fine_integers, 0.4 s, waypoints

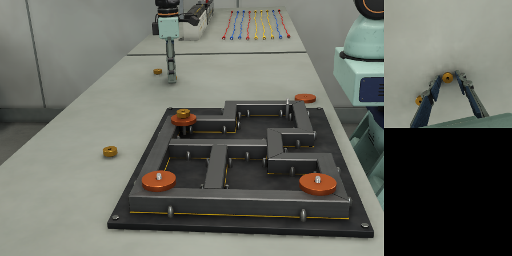R 576 -229 873, 0 0 -100, -15 99 0, 45. Base. Camera 328 1170 1251, 13 -92 -37, -99 -12 -5
57644,-22855,87317,-2390,31319,31,4470,0,0,0

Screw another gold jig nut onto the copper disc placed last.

57617,-22839,87429,-2380,31322,39,469,-2,-11,0
